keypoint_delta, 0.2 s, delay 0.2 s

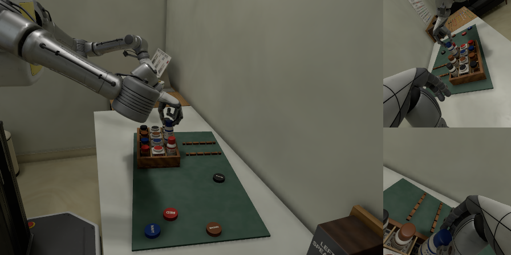R -59 466 1023, 0 100 0, 100 0 6, 23, tips 15 28 134, 26 69 136, 7 66 135, -11 46 60. L -210 425 1369, 0 100 0, -64 0 77, 60, tips 12 -13 134, 26 -89 136, 7 -89 135, -11 -44 71. Base. Camera 636, 3 43 90, 100 -7 0

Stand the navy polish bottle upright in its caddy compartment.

R503521495516500508486499506t501515497i498492498m500495498r500499501 L500500500497500503503500496t500500500i500500500m500500500r500500500 B500500500
